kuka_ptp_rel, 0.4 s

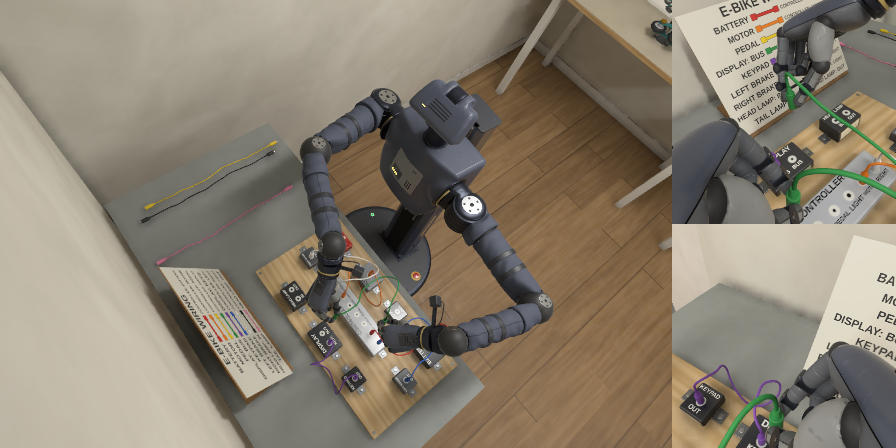R joints 100 -11 -90 59 84 -52 69, 566 277 216, -20 47 -86, 95 30 -6, 0, tips 14 36 124, 16 58 126, 6 44 67, -10 40 60, -20 38 55. L joints 89 91 -76 104 122 -66 4, 451 367 221, -15 -48 -86, -95 30 0, 0, tips 15 -35 124, 17 -56 126, 7 -45 63, -10 -43 56, -21 -38 54. Torso joints 644. Base. Camera 857 462 1448, -33 -31 -89, -84 53 12

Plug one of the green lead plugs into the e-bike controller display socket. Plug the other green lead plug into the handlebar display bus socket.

R: PTP_REL {A1 -9.04, A2 1.48, A3 -3.89, A4 -1.25, A5 -2.84, A6 11.34, A7 -4.84}
L: PTP_REL {A1 -7.10, A2 -1.09, A3 -6.73, A4 3.18, A5 0.17, A6 13.26, A7 -1.47}
L: GRIP(0.0)
